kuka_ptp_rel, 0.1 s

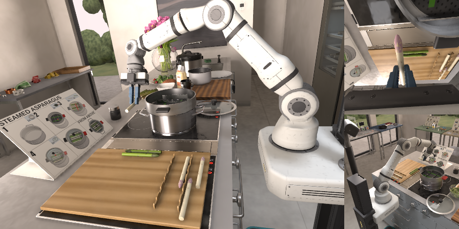R joints 10 35 75 26 74 -109, 680 -17 1126, 3 43 -90, -100 0 -4, 12. Torso joints 549. Base. Camera 286 784 1419, 26 -88 -39, -97 -23 -11

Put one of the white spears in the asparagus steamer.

PTP_REL {A1 1.90, A2 -1.69, A3 2.31, A4 -0.16, A5 0.55, A6 -2.15}
GRIP(9.4)
